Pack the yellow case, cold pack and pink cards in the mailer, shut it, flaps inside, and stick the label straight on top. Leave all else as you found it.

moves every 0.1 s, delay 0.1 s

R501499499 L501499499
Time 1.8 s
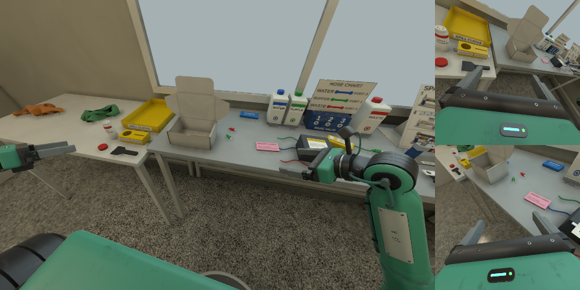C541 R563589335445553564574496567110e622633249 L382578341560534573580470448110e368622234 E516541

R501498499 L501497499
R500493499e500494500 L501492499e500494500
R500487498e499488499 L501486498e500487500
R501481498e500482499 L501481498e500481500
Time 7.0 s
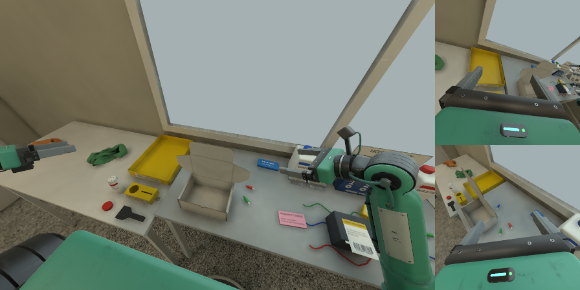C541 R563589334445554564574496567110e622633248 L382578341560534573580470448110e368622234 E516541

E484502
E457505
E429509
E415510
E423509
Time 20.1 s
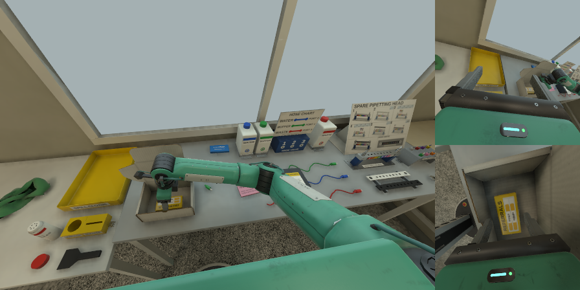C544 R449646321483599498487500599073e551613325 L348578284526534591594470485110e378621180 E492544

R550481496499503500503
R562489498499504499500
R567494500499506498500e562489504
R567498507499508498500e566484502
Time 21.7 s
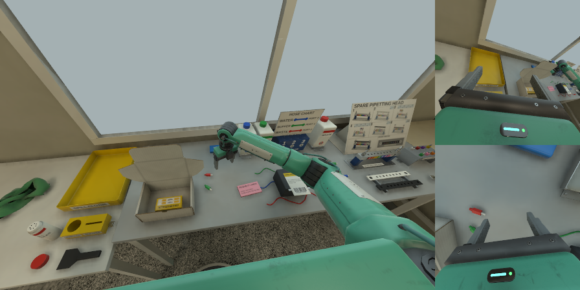C544 R510650373498600499590502543086e591607325 L348577284525534591594470485110e377621180 E492544

R490498546502544495503
R490496540504544494500e455492511
R490495535505544494500
R491494529505544494500
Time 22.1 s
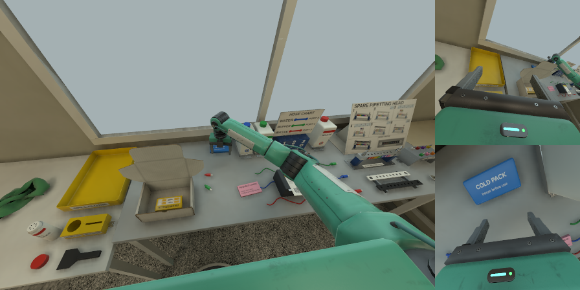C544 R506649393506600499598494480089e574604331 L348577284525534591594470485110e377621180 E492544

R493494525506544494500
R495494519507543494500
R496494515508543495503
R497494511508541495500
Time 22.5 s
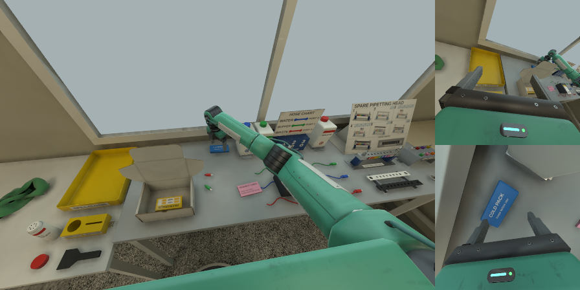C544 R504647404515599500565490424089e559598334 L348577284525534591594470485110e378621180 E492544

R499495507508538496500e481488504
R500496504506529497500e487489503
R501497503505519498500
R501499501502509499500
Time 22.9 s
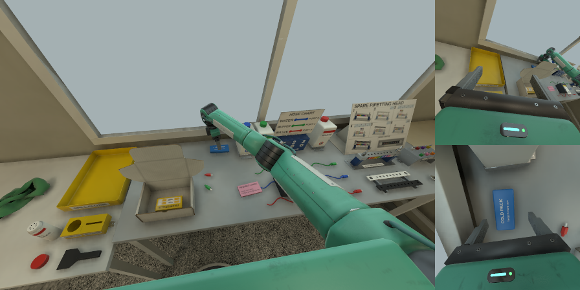C544 R503646408521598501516498401092e552594335 L348577284526534591594470485110e378621180 E492544

hold
R501498499500500500500
hold
R501500498
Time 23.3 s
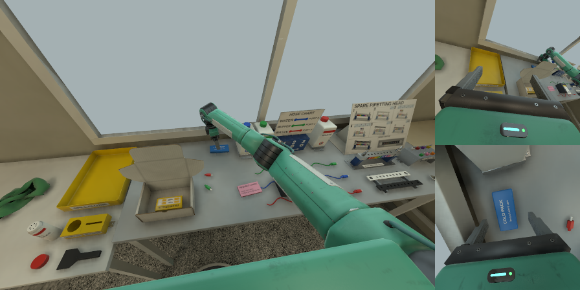C544 R503645408522597501507499400092e550593335 L348577284526534591594470485110e378621180 E492544

R502505499
R504511501501500500496
R506519502
R508526502501499500487
